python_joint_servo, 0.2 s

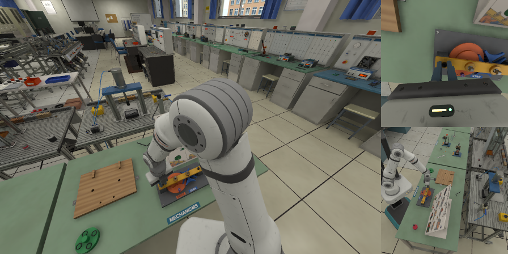R joints -56 22 127 0 31 -170, 289 340 82, 0 0 -100, 72 -69 0, 12. Torso joints 474. Base. Camera 8 161 715, 75 10 -65, 13 -99 0
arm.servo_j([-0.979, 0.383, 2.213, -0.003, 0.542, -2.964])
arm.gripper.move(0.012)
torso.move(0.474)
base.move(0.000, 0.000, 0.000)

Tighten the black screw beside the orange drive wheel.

arm.servo_j([-0.981, 0.381, 2.215, -0.004, 0.541, -2.847])
arm.gripper.move(0.000)
